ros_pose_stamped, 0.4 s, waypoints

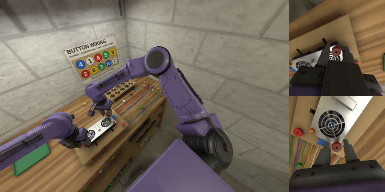R 536 -82 96, 0 0 -100, 66 75 0, 36. L 439 88 96, 0 0 -100, 43 90 0, 36. Base. Camera 112 -50 630, 53 -44 -72, -63 -77 0
right_pose: {position: {x: 0.5357, y: -0.0825, z: 0.0960}, orientation: {x: -0.354, y: -0.935, z: 0.000, w: 0.000}}
right_gripper: {position: 0.0362}
left_pose: {position: {x: 0.4393, y: 0.0880, z: 0.0959}, orientation: {x: 0.219, y: 0.976, z: -0.002, w: 0.002}}
left_gripper: {position: 0.0364}
base: {forward: 0.0000, left: 0.0000, turn_left: 0.000}

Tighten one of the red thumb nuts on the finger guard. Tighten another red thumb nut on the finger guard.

right_pose: {position: {x: 0.5356, y: -0.0825, z: 0.0958}, orientation: {x: 0.124, y: -0.992, z: 0.000, w: 0.000}}
left_pose: {position: {x: 0.4394, y: 0.0867, z: 0.0952}, orientation: {x: -0.263, y: 0.965, z: -0.001, w: 0.001}}
base: {forward: -0.0001, left: 0.0000, turn_left: 0.001}
